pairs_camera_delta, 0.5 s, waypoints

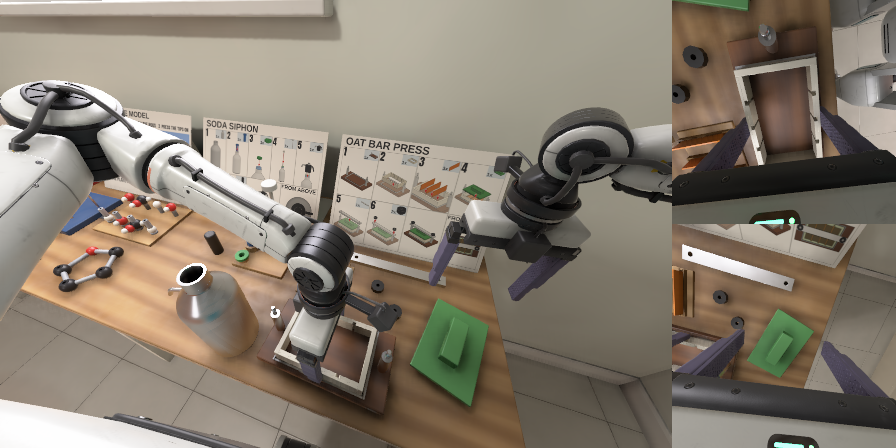R 250 109 405, 0 73 68, 98 15 -15, 128. L -16 226 431, 0 73 68, -35 64 -69, 108. Base. Head 12 43. Camera 502, 0 -73 -68

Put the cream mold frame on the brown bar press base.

R: position x=+0 y=+0 z=+0 | L: position x=+0 y=+1 z=+1 grip=+15
